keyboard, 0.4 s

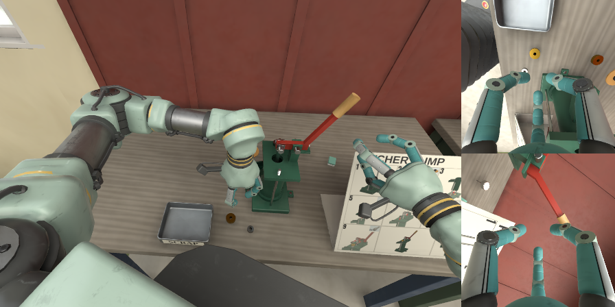R 300 359 337, -23 11 97, -3 -99 11, 46, tips 0 -31 147, 27 16 147, -27 16 147. L 22 538 331, 1 100 0, -52 0 85, 32, tips 0 24 146, 21 -12 146, -21 -12 146. Base. Head 26 48. Camera 674, 0 74 67, 100 0 0

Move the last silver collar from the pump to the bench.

L> d12 r45 w74 e8
